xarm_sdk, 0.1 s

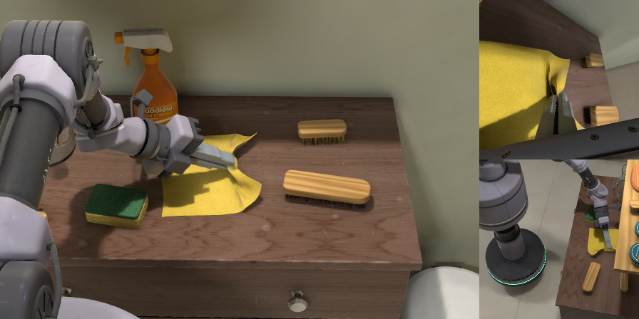R 323 -566 31, -28 -75 -60, -39 -48 79, 2. Camera -432 114 1028, 52 -49 -70, -69 -72 -1
arm.set_servo_cartesian([322.5, -565.9, 30.7, 127.1, -9.1, -27.6])
arm.set_gripper_position(18)

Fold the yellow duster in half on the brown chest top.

arm.set_servo_cartesian([309.7, -582.5, 30.4, 131.9, -10.2, -28.9])
arm.set_gripper_position(24)
